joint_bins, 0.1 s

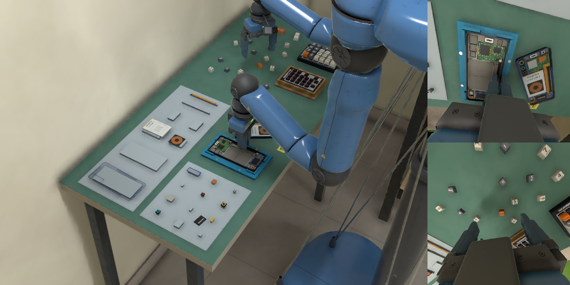R joints 2 26 78 0 -104 28, 590 -235 967, 0 0 -100, -50 -87 0, 94. L joints -13 -5 112 3 -106 18, 394 134 928, 1 -5 -100, 7 -100 5, 9. Torso joints 794. Base. Camera -253 1144 2128, 42 -57 -71, -80 -60 0

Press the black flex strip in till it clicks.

128 128 128 128 128 128 255 126 128 128 126 128 130 25 128 128 128 128
